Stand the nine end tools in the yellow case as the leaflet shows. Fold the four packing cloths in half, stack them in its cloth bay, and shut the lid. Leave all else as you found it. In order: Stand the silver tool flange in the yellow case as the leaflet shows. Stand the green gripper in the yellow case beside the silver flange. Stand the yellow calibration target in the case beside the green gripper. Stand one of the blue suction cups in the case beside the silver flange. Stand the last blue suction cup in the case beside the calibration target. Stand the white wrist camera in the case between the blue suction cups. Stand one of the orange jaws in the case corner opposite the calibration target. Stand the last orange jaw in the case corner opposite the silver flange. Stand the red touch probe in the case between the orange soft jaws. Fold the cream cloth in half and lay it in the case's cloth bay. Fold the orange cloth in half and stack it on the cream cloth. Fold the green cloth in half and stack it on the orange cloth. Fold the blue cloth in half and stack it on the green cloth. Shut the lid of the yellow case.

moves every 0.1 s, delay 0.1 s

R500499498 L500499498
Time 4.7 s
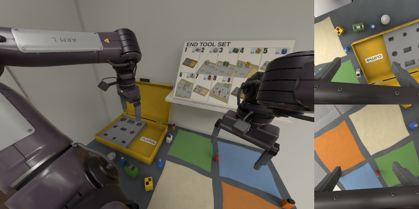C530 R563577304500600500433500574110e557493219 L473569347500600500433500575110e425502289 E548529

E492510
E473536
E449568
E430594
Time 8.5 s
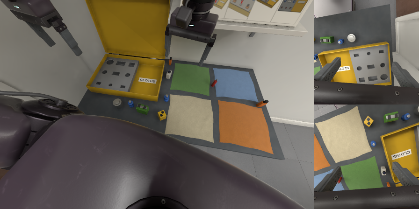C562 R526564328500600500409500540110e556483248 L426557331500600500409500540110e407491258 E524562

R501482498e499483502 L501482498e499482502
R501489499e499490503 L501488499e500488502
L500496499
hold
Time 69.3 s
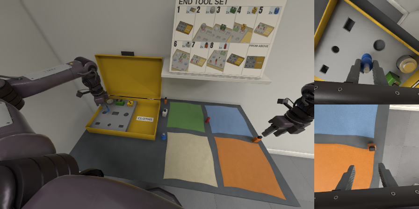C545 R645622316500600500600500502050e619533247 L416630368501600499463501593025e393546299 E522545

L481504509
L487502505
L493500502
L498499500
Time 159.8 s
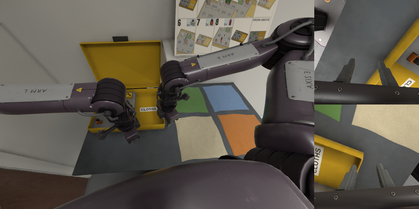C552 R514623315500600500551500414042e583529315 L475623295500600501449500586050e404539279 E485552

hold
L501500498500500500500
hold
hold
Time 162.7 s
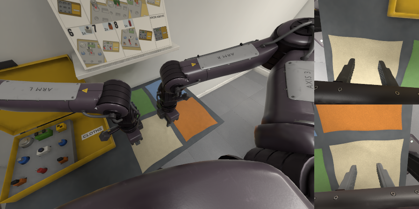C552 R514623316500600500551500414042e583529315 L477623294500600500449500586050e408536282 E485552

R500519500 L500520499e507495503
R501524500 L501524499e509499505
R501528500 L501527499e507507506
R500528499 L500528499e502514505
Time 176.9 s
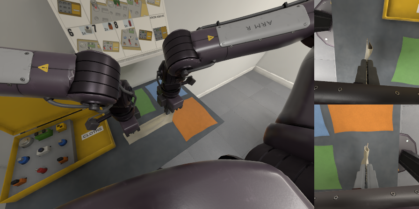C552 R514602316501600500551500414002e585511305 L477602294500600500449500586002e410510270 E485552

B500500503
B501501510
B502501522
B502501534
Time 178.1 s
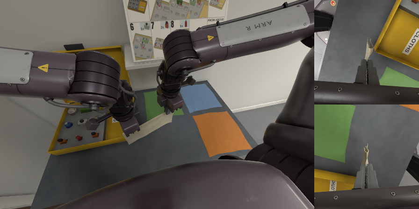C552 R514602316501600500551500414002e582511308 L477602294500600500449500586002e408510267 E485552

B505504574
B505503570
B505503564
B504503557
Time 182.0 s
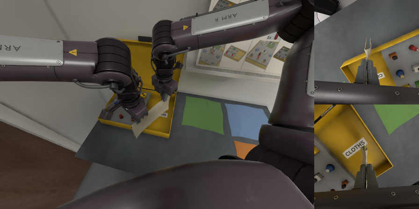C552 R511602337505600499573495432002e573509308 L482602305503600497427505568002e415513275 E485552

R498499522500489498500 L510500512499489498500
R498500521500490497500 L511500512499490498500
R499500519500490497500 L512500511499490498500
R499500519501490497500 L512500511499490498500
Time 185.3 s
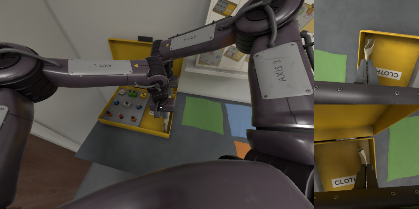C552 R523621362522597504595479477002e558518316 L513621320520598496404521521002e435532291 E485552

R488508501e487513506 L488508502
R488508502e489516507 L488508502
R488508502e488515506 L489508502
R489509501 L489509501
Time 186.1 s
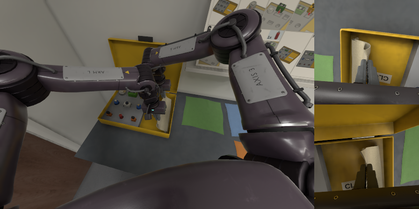C552 R513629365522597504595479478002e550527319 L504629323520598496404521521002e430535290 E485552

R490509501 L489510501
R490509501 L489510501
R490509501 L489509501
R489509501 L489509502
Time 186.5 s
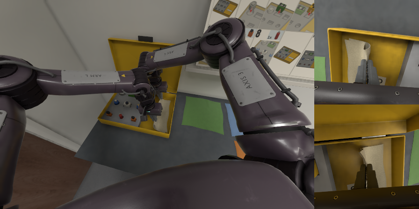C552 R509634366522597504595479477002e545531320 L499634324520598496404521521002e427537290 E485552

R489509501 L489509501
R490509501 L490509501
R490509501 L490509501
R490509501 L490510501
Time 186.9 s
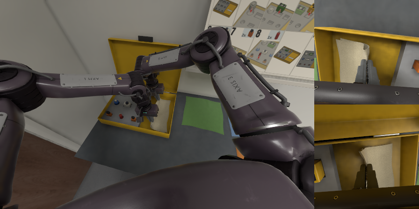C552 R505638367522597504595479478002e540535320 L495637325520598496404521521002e424539289 E485552

R490510501e486520500 L489510502
R490510501 L489509502
R491509501 L490509501
R491508501 L490509501e499503500
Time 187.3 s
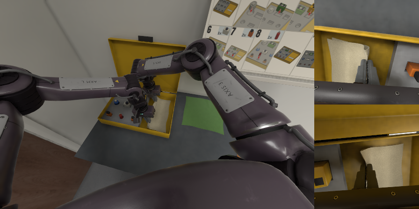C552 R499643368522597504595479478002e535541320 L490642326520598496404521521002e422541289 E485552

R492507501 L492508501
R493506500 L493506501
R495504500 L495504500
R498503500 L497502500
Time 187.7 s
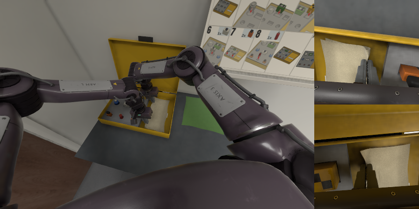C552 R496646369522597504595479478002e530545318 L487646327520598496404521521002e421543288 E485552

hold
hold
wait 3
R502499498 L501500499
hold
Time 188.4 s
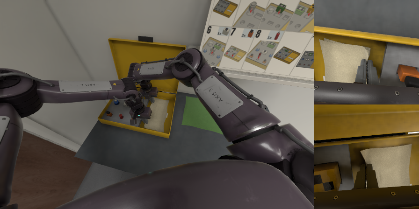C552 R495647369522597504595479478002e528547318 L486647327520598496404521521002e420543288 E485552

hold
hold
R501499498500500500520 L500499499500500500520
hold
hold
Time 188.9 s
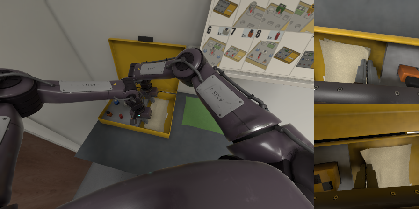C552 R496647369522597504595479477002e529546318 L486647327520598496404521521002e420543288 E485552

hold
hold
hold
hold
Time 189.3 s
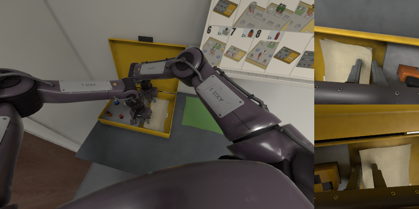C552 R496647369522597504595479478022e529546318 L486647327520598496404521521022e420543288 E485552

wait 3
R500497499 L500497499500501500500
R498494499501501499500 L498494499
R497490500 L497490500
R496487500500500500500 L496487500
R497484500 L496484500
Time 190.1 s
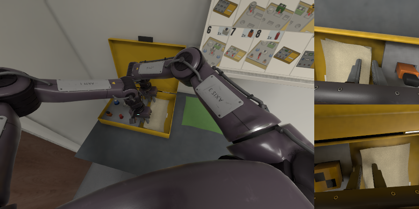C552 R495645369523597504595479477022e528545318 L485645327520598495405521522022e420542288 E485552

R498482498 L497483499
R500481497 L499481499
R501481497500501501500 L499481498500501501500e501488498
R502481497500502502500 L499482497501501502500e503486498
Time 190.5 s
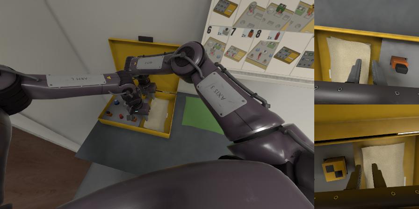C552 R493637369523597504595479477022e528541317 L484637327520598495405521522022e418538286 E485552

R502483496499502503500 L499483497501501502500
R501485496499501503500 L499485497500502502500
R501487496500501502500 L499488497500502502500
R501491497 L499491498
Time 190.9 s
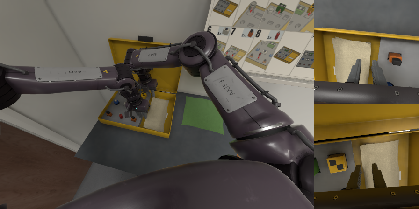C552 R493630368519598503595482475022e532536318 L483630327517598496405518524022e418532285 E485552

R501495498500500501500 L499494498501500501500
R501497498
hold
hold
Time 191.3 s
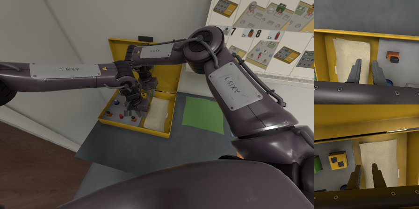C552 R494627368517598503595484474022e534534318 L483627326516599497404516525022e418531285 E485552

hold
R502499494500503501524 L499498496500502501524
R505497489500505501500 L498497492500505502500
R508495485500506502500 L498495488500507502500
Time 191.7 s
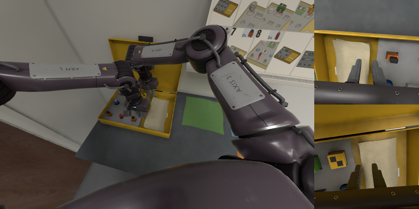C552 R494627366517599502595485472022e536533318 L483627325515599496405515527022e418530284 E485552

R509494480500508503500 L497494484500508502500
R511493475500511503500 L496493482501510503500
R512492473500512503500e528491501 L495493480501512503500
R512494471500512504500e528487498 L495494479501513503500
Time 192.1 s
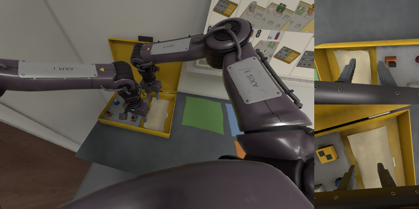C552 R498625358513599501590488459046e547530320 L481625318510599495409511540046e417527283 E485552

R512495470500512504500e528491498 L496495479502513503500
R512496469500512503500 L496496480502513502500
R512497469500513503500 L496497481501512502500
R512499470500513503500 L496499481501512502500e500492496
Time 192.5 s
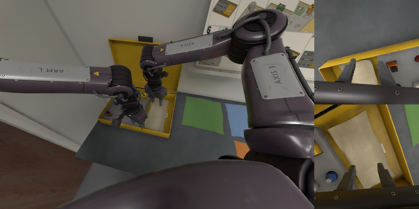C552 R503623347508600500583493445046e561526319 L479623311506600496417507556046e415523281 E485552

R512499469500513502500 L497499481501513502500
R511498468500513502500 L498498481501513502500
R511499468500512502500 L498498481502512502500
R510499468501512502500e519502495 L498499482502512501500
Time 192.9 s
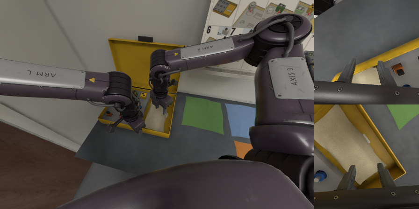C552 R508623333504600499570497429046e573528318 L478623303502600497429504571046e415520279 E485552

R510499469501512502500e515494493 L498500483501512501500
R508499473500511501500e510492494 L499499485501511501500
R507500477500509501500e508494495 L499499488501509501500
R505500483500506501500e506499497 L499500492501506500500
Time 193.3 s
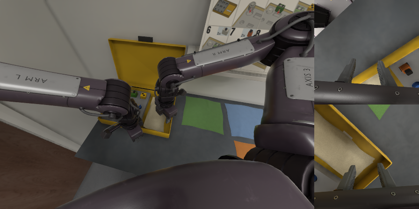C552 R513622319501600500555500417046e580526315 L477622296500600499445500583046e414518278 E485552

R503499489500504500500 L500500494500504500500
hold
hold
hold
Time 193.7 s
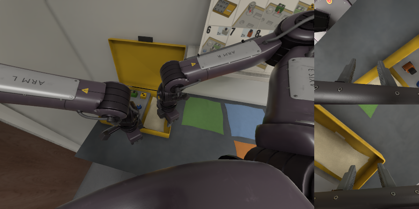C552 R514623316500600500551500414046e582526314 L477622294500600500449500586046e414517277 E485552

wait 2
R499499498
hold
R499500499
hold
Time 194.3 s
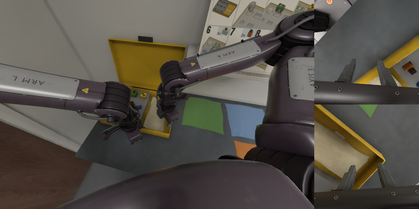C552 R514622315500600500551500414046e582526315 L477622294500600499449500586046e414517277 E485552

hold
hold
B499496494
B497489484
B495481473
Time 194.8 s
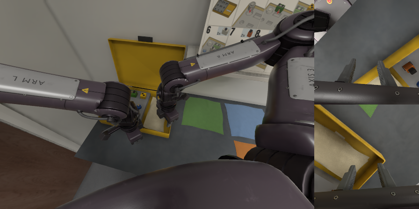C552 R514623316500600500551500414046e583526315 L477622294500600499449500586046e415517277 E485552

R504499499500500501500 B494474462
B492467452
B489461443
B488456436
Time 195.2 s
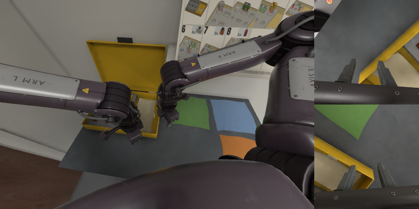C552 R514622315500600500551500414046e583526314 L478622294500600500449500586046e415517277 E485552

B487453431
B485451427
B484449424
B484448422
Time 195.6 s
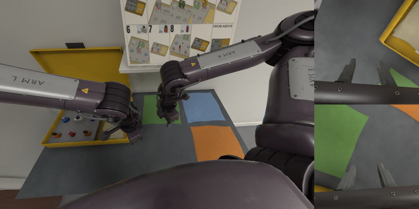C552 R514623315500600500551500414046e582526314 L477622293500600499449500586046e414517277 E485552

B485449424
B486451427
B487453431
B488457437
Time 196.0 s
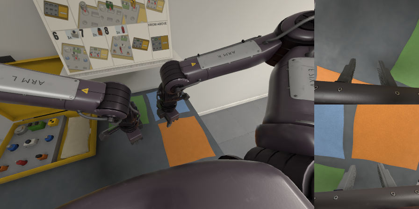C552 R514622315500600500551500414046e582526314 L477622293500600499449500586046e414517277 E485552

B489462444
B491469453
B493475463
B496482473
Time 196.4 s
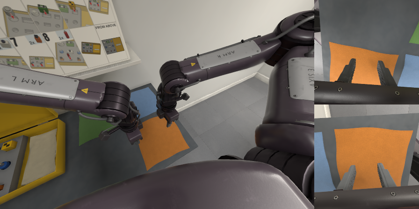C552 R513623315500600500551500414046e584526313 L477622293499600499449500586046e416517278 E485552

B498489484
hold
hold
hold
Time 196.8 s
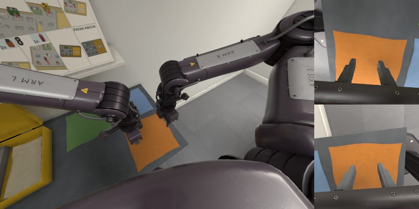C552 R513623315500600500551500414046e581526314 L476622294500600499449500586046e413517277 E485552

hold
hold
hold
hold
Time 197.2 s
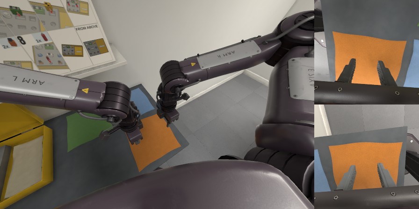C552 R514622316500600500551500414046e583526315 L477622294500600499449500586046e415517277 E485552

hold
R499502499 L499502499
R499505499 L498505499
R499508499 L498509500501501500500
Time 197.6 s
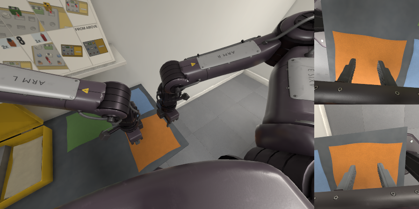C552 R514623316500600500551500414046e582526315 L477623294500600499449500586046e414518278 E485552

R498511499500501500500 L497512500
R498514499 L497514500500501500500
R498516499500501500500 L497516500
R498517499 L497517500
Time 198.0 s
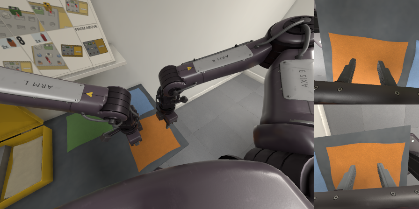C552 R513628316500600500550500414046e580529316 L476628294500600500450500587046e414520279 E485552

R498517499500501500500 L497517500500501500500
R499517499 L498517500
R499517499 L498517499
R500517499501500500500 L499517499e502508505
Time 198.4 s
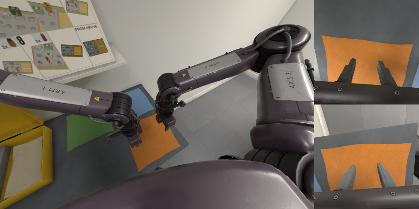C552 R512636316500600499549499413046e578533318 L475636295500600499451500587046e415525282 E485552

R500517499e493507504 L499517499e504509505
R500517499 L500517499e504511506
R500516499 L500517499e504511506
R500514499 L500514499
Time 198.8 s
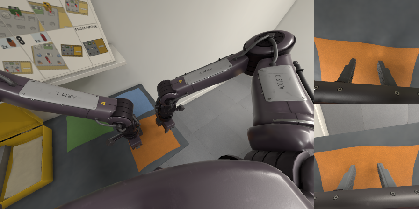C552 R512644316500600500549500413046e575537320 L475644294500600499451500587046e416530284 E485552

R500511499 L500511499
R500508499 L500508499
R500505499 L500505499
L500502499
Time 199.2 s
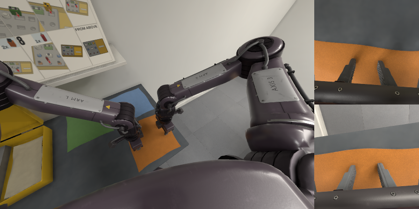C552 R512649316500600500549500413046e574540321 L475649294500600500451500587046e418534286 E485552

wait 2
R499500499500500500496 L500501499500500500496
hold
R500500499500500500496 L500501499501500499496
hold
